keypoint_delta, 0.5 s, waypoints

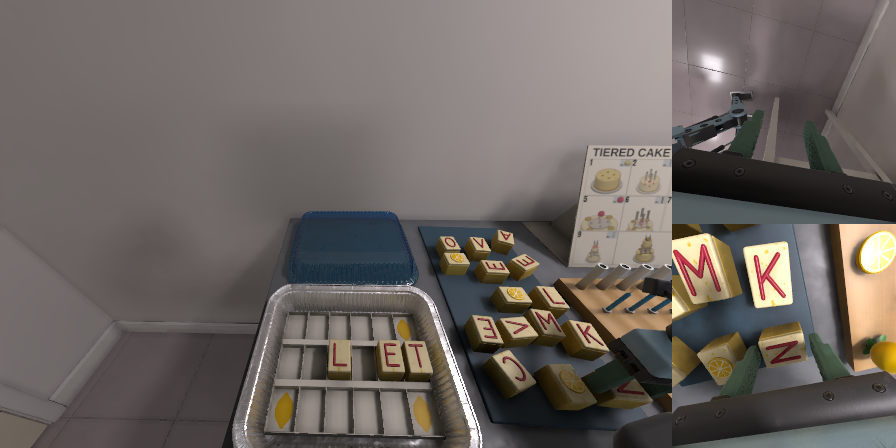R 433 399 114, 1 100 1, 100 -1 -9, 61. L -415 290 57, 0 100 1, 1 -1 100, 50. Base. Head -10 38. Camera 449, 0 62 78, 100 0 0

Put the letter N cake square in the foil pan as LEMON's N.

R500506499508499501491499501 L500500500
